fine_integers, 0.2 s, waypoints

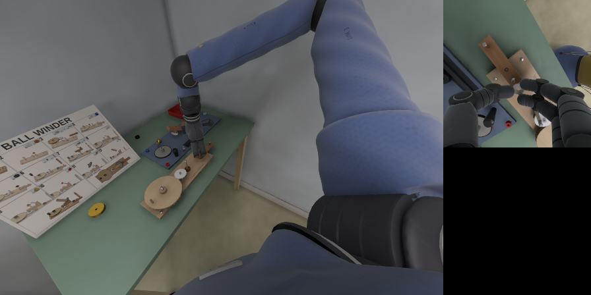R 614 -160 70, -1 1 -100, -99 12 1, 6, tips 0 -16 158, 15 14 160, -15 11 160. Base. Camera 129 -42 577, 63 -32 -70, -45 -89 0
61429,-15973,6995,20774,-23526,-159,600,0,-1604,15849,1517,1366,15990,-1517,1125,15952,0,0,0

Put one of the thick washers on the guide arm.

62090,-16351,6464,21048,-23832,156,304,0,-1492,15727,1517,1182,15896,-1517,1097,15924,1,-2,2
